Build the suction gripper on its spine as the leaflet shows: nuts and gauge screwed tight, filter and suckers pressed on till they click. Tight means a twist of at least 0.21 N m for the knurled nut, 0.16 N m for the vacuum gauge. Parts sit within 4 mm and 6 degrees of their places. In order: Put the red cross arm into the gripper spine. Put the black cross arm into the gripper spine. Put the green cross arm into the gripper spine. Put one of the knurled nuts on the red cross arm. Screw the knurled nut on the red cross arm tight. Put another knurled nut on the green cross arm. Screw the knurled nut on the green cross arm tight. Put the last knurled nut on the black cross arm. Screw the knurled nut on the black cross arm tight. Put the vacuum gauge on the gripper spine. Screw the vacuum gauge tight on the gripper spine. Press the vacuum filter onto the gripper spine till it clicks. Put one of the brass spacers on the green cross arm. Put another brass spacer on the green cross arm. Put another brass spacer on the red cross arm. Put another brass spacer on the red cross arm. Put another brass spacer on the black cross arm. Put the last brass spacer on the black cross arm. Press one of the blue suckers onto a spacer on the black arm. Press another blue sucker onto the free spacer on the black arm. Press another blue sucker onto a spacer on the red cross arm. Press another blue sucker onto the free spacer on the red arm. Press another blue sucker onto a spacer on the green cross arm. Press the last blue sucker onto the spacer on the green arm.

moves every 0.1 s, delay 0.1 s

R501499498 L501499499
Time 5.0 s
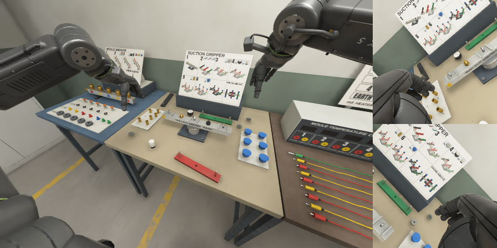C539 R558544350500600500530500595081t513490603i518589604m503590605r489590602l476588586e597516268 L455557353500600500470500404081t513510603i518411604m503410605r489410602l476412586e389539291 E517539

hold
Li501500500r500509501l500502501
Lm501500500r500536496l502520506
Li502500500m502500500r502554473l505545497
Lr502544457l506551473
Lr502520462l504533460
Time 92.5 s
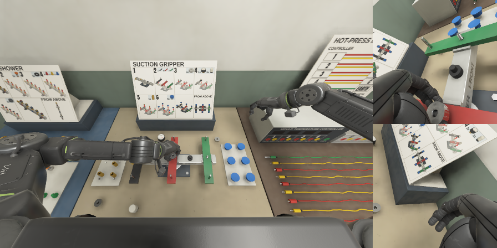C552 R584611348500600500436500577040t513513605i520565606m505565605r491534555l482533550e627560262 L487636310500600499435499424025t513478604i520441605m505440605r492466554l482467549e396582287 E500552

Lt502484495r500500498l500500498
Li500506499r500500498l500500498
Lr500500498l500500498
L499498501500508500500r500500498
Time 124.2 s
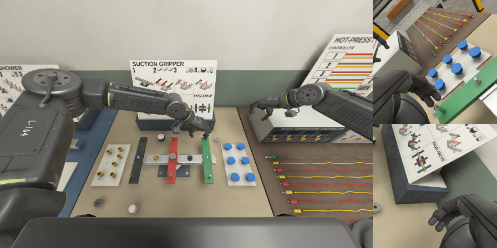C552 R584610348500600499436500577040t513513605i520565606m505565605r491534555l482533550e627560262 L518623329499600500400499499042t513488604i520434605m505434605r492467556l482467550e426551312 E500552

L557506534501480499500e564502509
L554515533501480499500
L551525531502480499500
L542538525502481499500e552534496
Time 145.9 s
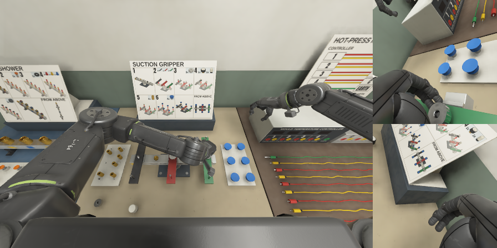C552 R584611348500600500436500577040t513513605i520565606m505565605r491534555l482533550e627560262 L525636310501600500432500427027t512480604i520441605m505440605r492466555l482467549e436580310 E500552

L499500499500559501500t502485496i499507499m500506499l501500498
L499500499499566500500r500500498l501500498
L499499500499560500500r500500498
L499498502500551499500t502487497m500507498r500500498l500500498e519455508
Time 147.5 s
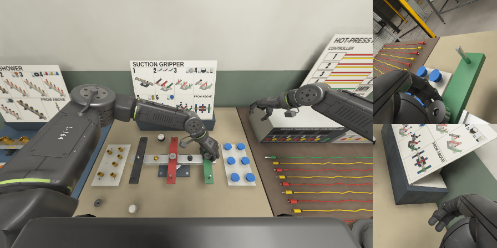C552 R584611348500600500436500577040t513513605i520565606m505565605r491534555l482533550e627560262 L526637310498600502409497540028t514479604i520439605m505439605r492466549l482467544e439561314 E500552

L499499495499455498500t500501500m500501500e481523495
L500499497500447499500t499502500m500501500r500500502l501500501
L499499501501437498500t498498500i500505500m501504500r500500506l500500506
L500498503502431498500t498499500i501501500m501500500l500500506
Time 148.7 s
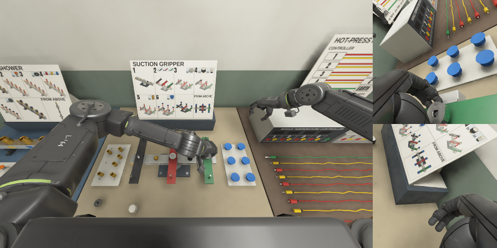C552 R584610348500600499436500577040t513513605i520565606m505565605r491534555l482533550e627560262 L526636309499600500407499462023t512477604i520441605m504442605r492466551l483467546e433571312 E500552

L500499502500548499500t503490497i499506499m501506498r500500498e518469506
L501499502501545499500t503492498i500504499m501504499r500499498l500499498e507512500
L500499501500552499500t501492498i500503499
L499499499499561499500t498492498m500502499
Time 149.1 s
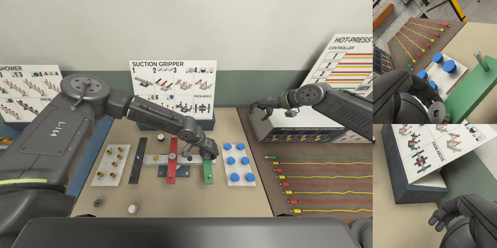C552 R584611347500600500436500577040t513513605i520565606m505565605r491534555l482533550e626560262 L525636310498600501402498522023t514478604i520442605m505442605r492466549l482467544e437558314 E500552

L499499499498568499500r499499499l500499499
L500498498498557499500t499495499i499503499m500502499e539517500
L500498498498517499500t501499500i500501500m500501500r500501500l500500501
L500498498499475500500t501501500i500499500m501500500r501501501l500501501e485488501
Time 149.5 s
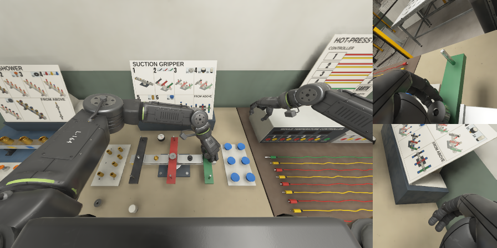C552 R584611348500600499436500577040t513513605i520565606m505565605r491534555l482533550e627560262 L525636310500600501439499579024t513477604i520441605m505441605r492465548l482465543e445571313 E500552

L498499498500446500500t500501500m500499500
L498499499501437500500t500502500i500498500m500498500e477460503
L498499498500441499500i500498500m500498500e490455503
Re499501502 L499498497499449498500i500498500m500498500e492473501
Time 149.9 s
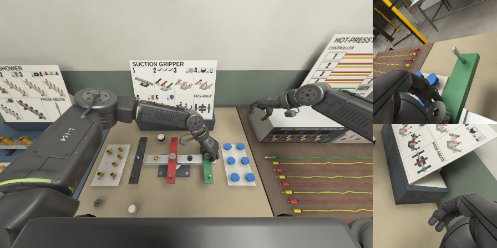C552 R584610348500600500436500577040t513513605i520565606m505565605r491534555l482533550e627560262 L525636310498600501413498549028t514480604i520439605m505440605r492466548l482466544e439564314 E500552

L500498495499453498500m500499500e482512496
L500499496500448498500t500502500i500501500r500500502l500500501e476548490
L499499500501439498500t498497500i499503500m500503500r499500507l501501506e482564486
L499498503502432498500i499505500m500504500
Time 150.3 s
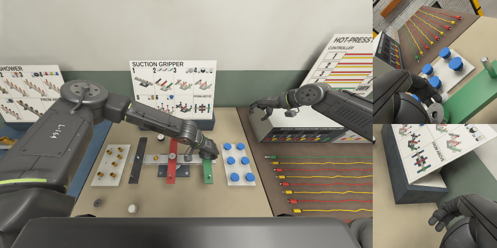C552 R584611348499600500436500577040t513513605i520565606m505565605r491534555l482533550e626561262 L525637309498600499400498493031t514481605i520438605m505438605r493466549l482466544e434563314 E500552

L500497503502434498500t499499500i499500500m500499500e514552488
L500497501502453499500t500496499i500501500m500501500r500500501l500500501
Lt501490498i500504499m500504499r500500498l500500498
L499499500501491500500t502484496i500507499m500507498
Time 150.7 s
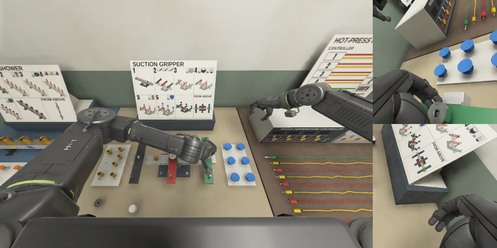C552 R584611348500600500436500577040t513513605i520565606m505565605r491534555l482533550e627561262 L526636310500600499429500430028t512480605i520440605m505439605r492466555l482467550e435581310 E500552

Li499506499r500500498
Lt503483495i499508498m500507498r500500498l501500498
Lt502485496m500506499r500500498
L500500500500514501500i499507499m500505499r500500498l500500498
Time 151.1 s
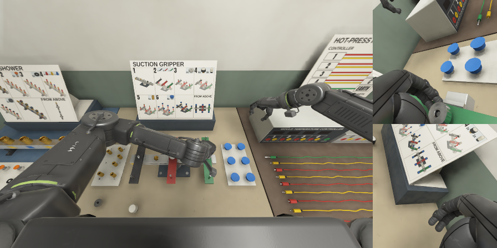C552 R584611348500600500436500577040t513513605i520565606m505565605r491534555l482533550e627561262 L526636310501600500435500424023t512478604i520442605m505442604r492466553l482467547e436582309 E500552

L499500499500535501500t502486496i499506499m500504499r500500498l500500498
L499501499500555501500t502487497i499505499m500503499r500500498e485458510
L498501498499565501500t502490497i500504499m500502499r500500498l500499498
L499500499499564500500t502491498i500503499r500499498
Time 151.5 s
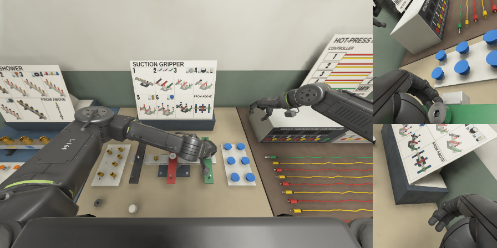C552 R584611348500600500436500577040t513513605i520565606m505565605r491534555l482533550e627561262 L526636309499600500415499448023t511478604i519442605m505442605r492466550l482467545e433576311 E500552

L499499500499556499500t502493498i500504499
L500498502500549498500t502491498i499506499m500507499l500499499e515478505
L500498503501549499500t502487497i499507499m500508498r500499499
L500498501500557499500t501485496i499507498
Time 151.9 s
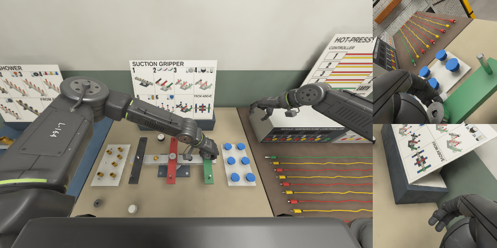C552 R584610347500600499436500577040t513513605i520565606m505565605r491534555l482533550e627560262 L525636309498600500401498514023t513478604i520442605m505441605r492465548l482466544e437558314 E500552

L499498499498565499500t498486496m500505498
L500498499497568499500t497489497i499506498e539530498
L500498498498542499500t499495499i500503500m500503499e528512500
L500498498499499499500t501501500i500500501m500501500
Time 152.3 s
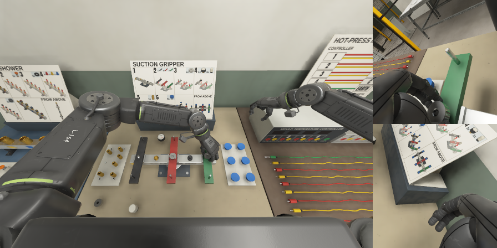C552 R584611348500600500436500577040t513513605i520565606m505565605r491534555l482533550e627561262 L525637310499600501432499573023t514477604i520441605m504441605r492465548l482465543e444569314 E500552

L499498498500461500500t500501500i500499500m500499500e476484501
L498499499501440500500t500501500i500498500m500498500
L498499499500438499500t500501500i500498500m500497500
L499499498500445498500t501502500i500498500m500497500e495455503
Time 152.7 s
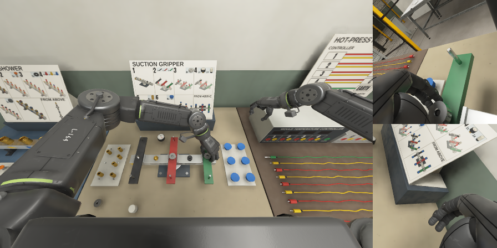C552 R584610347500600500436500577040t513513605i520565606m505565605r491534555l482533550e627560262 L525636310499600501419498558027t514480604i520440606m504440605r492465548l482465543e440565314 E500552

Re499500503 L499498496499454498500i499498500m500499500e494479500
L499499494499456499500t500501500e482517496
L499499496499448499500t499502500i500500499r500500501l500500502
L499498500501438498500t497497500i500506499m501504500r500502508l500502507
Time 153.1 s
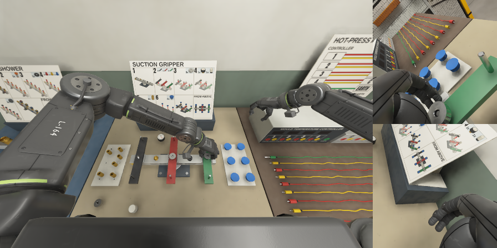C552 R584611348499600499436500577040t513513605i520565606m505565605r491534555l482533550e626561262 L525637309498600500400498504031t515481604i520437606m504438605r492465548l482465543e437557314 E500552

L500497503502431498500t498497500i500503500m501501500
L500497502502437498500t499491499i499504500m500504499r500501504l500501503e514550489
L500498501502458499500t501487497i499506499m500506498r500499498l500499498
L500499500502487499500t501486496i499507498m500507498r500500497l501500498
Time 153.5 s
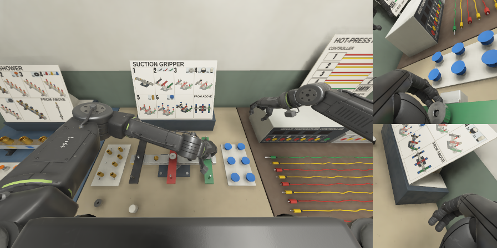C552 R584611348500600500436500577040t513513605i520565606m505565605r491534555l482533550e627560262 L526636309499600499422499438026t513479604i520440605m505440605r492467555l482467549e434578310 E500552

L499500500501522500500t503484495i499508498m500507498l501499498
L499500499500548501500r500500498l501499498e486465508
L498500499500563501500t503485496m500505499r500500498l500500498
L499499498499565500500r500500498l500500498
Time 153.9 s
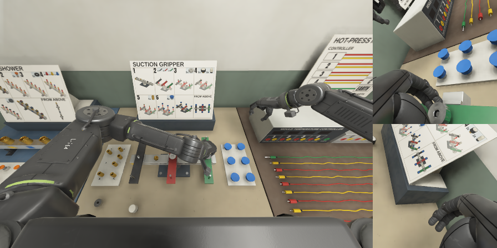C552 R584611348500600500436500577040t513513605i520565606m505565605r491534555l482533550e627560262 L526636310499600500418500443023t513478604i519442605m505443604r492466552l483466546e434576311 E500552

L499499499499557499500r499500498l500500498
L500498501500549499500t502487497r499499498e520462507
L500498502501545499500t503487497i500506499e506510500
L500499501500551499500t502487497r500499499l500499499
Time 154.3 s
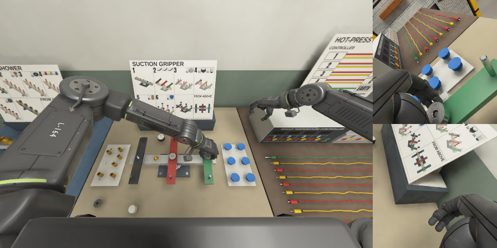C552 R584611347500600499436500577040t513513605i520565606m505565605r491534555l482533550e627560261 L525636309499600500400499509023t512477604i519442605m505442605r492466549l482466544e437557314 E500552

L499499499499560499500t500488497m500504499r500499499
L499499499498567499500t499490497i499505499m500503499
L500499498498559499500t499494498i499504499m500503499e540517500
L500499498499521499500t500499500i500501500m500501500
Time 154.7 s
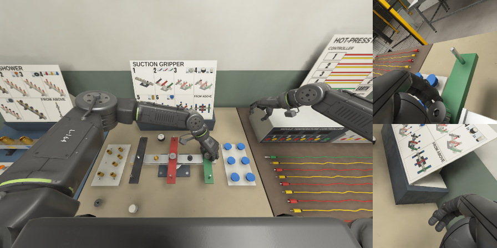C552 R584611348500600500436500577040t513513605i520565606m505565605r491534555l482533550e627560262 L526636310499600502425498566023t514477604i520441605m505442605r492465548l482465543e441569314 E500552

L499499498500479500500t500501500i500499500m501500500e487489501
L498499499500448501500t500501500m500498500
L498499499500437500500t500501500i500498500m500497500e474464502
L499498499500440499500t501502500i500498500m500497500
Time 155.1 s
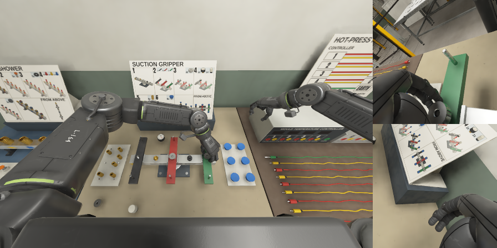C552 R584611347500600500436500577040t513513605i520565606m505565605r491534555l482533550e626560262 L525636310499600501425498566027t514480604i520440605m505441605r492465548l482465543e441568314 E500552

Re499498503 L499498497499447498500i500497500m500498500e492468502
L500498495499453498500m500499500e485507497
L500499496499448498500t499502500i500500499r500501502l500501501e475545491
L499498499501440498500t498497500i500504500m500503500r500501508l500502507e481562487
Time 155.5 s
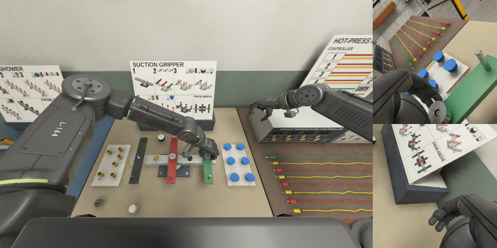C552 R584611348499600500436500577040t513513605i520565606m505565605r491534555l482533550e626560262 L525637310498600500400498508031t514481604i520437606m505438605r492465548l482465543e437558314 E500552

L499498502502433498500i500505500m500505500
L500497502502433498500m500501500
L500498501502451498500i499500499m500501499
L500498501502476499500t501493498i499502499m500504498r500500499l501500499
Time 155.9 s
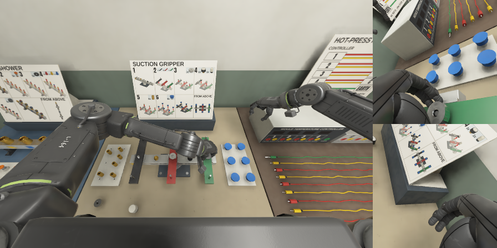C552 R584610348500600500436500577040t513513605i520565606m505565605r491534555l482533550e627560262 L526636309499600499419499442026t513479604i520441605m505440606r492466555l482467550e434577310 E500552

L499499500501512500500t502487497i499505499m500506498r500500497l501500498e496489503
L499500500500541501500t502484496i499506499m500506498
L498500499500560501500t502484496i499507499m500506499r500500498l501500498
L499500498500566501500m500507499r500500498l500500498e502437514
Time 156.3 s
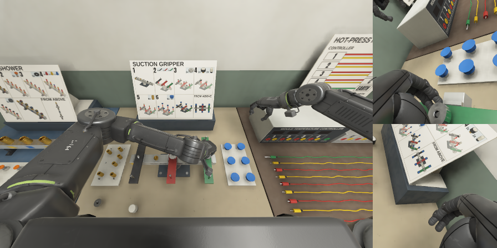C552 R584610348500600500436500577040t513513605i520565606m505565605r491534555l482533550e627560262 L526636310500600500421500439024t513478604i520442605m505442604r492466553l482467548e434578310 E500552

L499499499500561500500r500500498
L499499501500553499500t501487496r500500498l500500498e523449510
L500498502500547499500t502489497i500506499m500507498r500500498e512493503
L500499502500551499500t502490497i500505499m500506498r500500498l500499498
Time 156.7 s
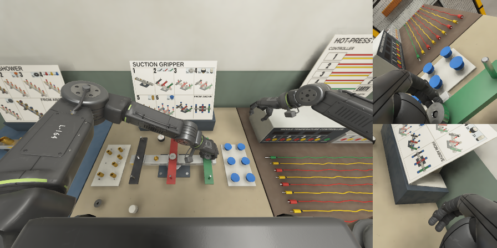C552 R584611347500600499436500577040t513513605i520565606m505565605r491534555l482533550e627560262 L525637309498600500400498506023t512477604i519442605m505442605r492466551l482467546e436559314 E500552

L499499500499559499500t499490498i500504499m500504499r500500498
L499499499498566499500t498491498m501503499r500499498l500499498
L500499499498564499500t498494498i499504499e540521499
L500498498498530499500t500498500i500502500m500502500r500500501l501500500e523504501
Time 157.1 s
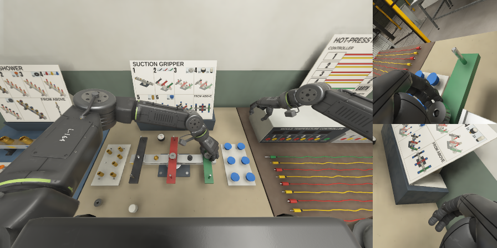C552 R584610348500600500436500577040t513513605i520565606m505565605r491534555l482533550e627560262 L525636310499600502423498563023t514477604i520441605m505442605r492466549l482466544e441568314 E500552

L500499498499487500500t501501500i499500500m499501500l500500501
L499499498500452500500t500501500i500499500m499499500e471480501
L498499499501438500500t500501500i500498500m500498500
L498498499500440499500t501501500i500498500m500497500e489450504
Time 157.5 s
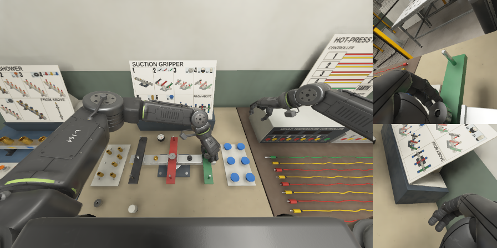C552 R583611348500600500436500577040t513513605i520565606m505565605r491534555l482533550e626560262 L525636310499600501427498568026t514480605i520441605m504442605r492466549l482466544e442567314 E500552

L499498498499448498500t501502500i500498500e497458503
Re499499503 L500498496499455498500e491490499
L500499495499453498500e476532494
L499499497500445499500t498500500i500501500m501500500r500500504l500501503
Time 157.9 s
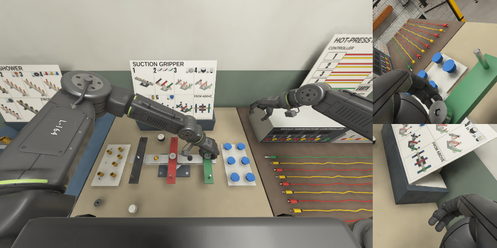C552 R584611348500600500436500577040t513513605i520565606m505565605r491534555l482533550e627560262 L525637310498600501401498512030t515481604i520438605m504439605r492466550l482466544e438555315 E500552

L499498502501436498500t498499500r500500506l501501506
L499497503502431498500t499494499i499503499m501503499r500500504l501501504
L500497503502443498500t500488498i499505499m500506499r500499500l500500501e515545490
L500498501502464499500t501484496i499508499m500508498r500500497l500500498
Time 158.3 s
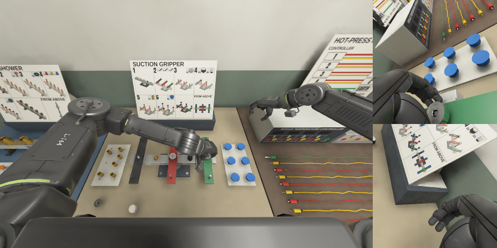C552 R584610348500600500436500577040t513513605i520565606m505565605r491534555l482533550e627560262 L526636309499600499414499448029t513480604i520439605m505439605r492466554l482467549e433574311 E500552

L500499500502498500500i499507499
L499500500501530501500t503484495i499507498m500506498r500500498l501500498
L499500499500554501500t504483495r500500498l501499498e487458509
L498500499499565501500t503485496i499506499r500500498
